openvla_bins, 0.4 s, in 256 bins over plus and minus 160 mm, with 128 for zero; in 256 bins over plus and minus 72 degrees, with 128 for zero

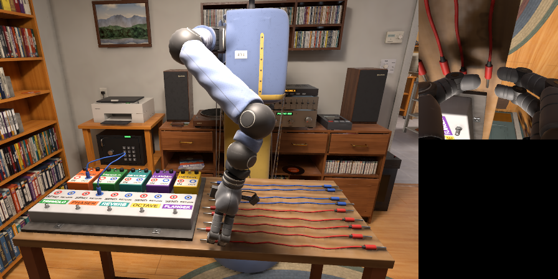R 19 276 743, -24 90 37, -7 36 -93, 22, tips 0 -23 158, 15 22 160, -15 21 160. Base. Camera 537, -1 -95 -33

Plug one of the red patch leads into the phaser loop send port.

128 144 134 128 128 129 37 128 128 128 128 128 128 128 128 128 128 128 128
